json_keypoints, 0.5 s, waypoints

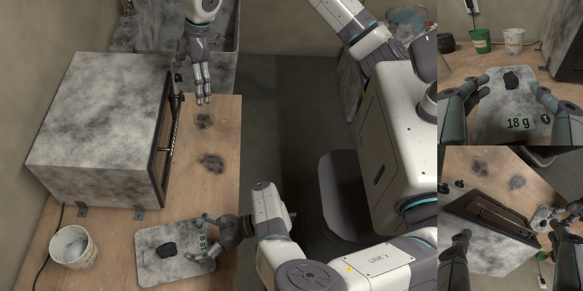R 581 -151 350, 17 19 -97, -59 80 5, 126, tips 0 -75 146, 12 74 147, -12 74 147. L 556 186 90, 91 16 -37, 14 -99 -8, 68, tips 0 43 146, 12 -42 147, -12 -42 147. Camera 460 489 991, 4 -57 -82, -100 -6 0
{"right": {"points": [560.3, -173.9, 465.9, 624.0, -209.8, 346.0, 537.6, -92.3, 353.9], "thumb": [0.0, -74.9, 145.6], "index": [11.5, 73.6, 146.7], "middle": [-11.5, 73.6, 146.7]}, "left": {"points": [446.6, 166.7, 134.7, 562.5, 142.6, 86.4, 549.9, 229.5, 93.1], "thumb": [0.0, 42.9, 145.8], "index": [11.5, -42.3, 146.7], "middle": [-11.5, -42.3, 146.7]}}

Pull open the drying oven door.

{"right": {"points": [585.0, -182.5, 422.5, 699.1, -164.3, 342.6, 570.9, -104.0, 306.9]}, "left": {"points": [446.6, 166.6, 134.5, 562.5, 142.4, 86.3, 549.9, 229.5, 93.0], "thumb": [0.0, 43.2, 145.8], "index": [11.5, -42.3, 147.1], "middle": [-11.5, -42.3, 147.1]}}
